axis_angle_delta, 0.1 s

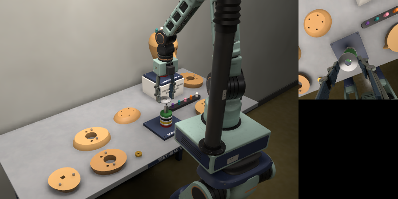R 344 52 173, 0 1 -100, 0 -100 -1, 58. Base. Camera -661 691 851, 76 -42 -50, -49 -87 -1

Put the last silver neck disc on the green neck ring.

position: -0.1 -0.8 -0.7; rotation: -0.98 0.17 -0.03 0.4; gripper: 4.9
base: 0.0 0.0 0.0
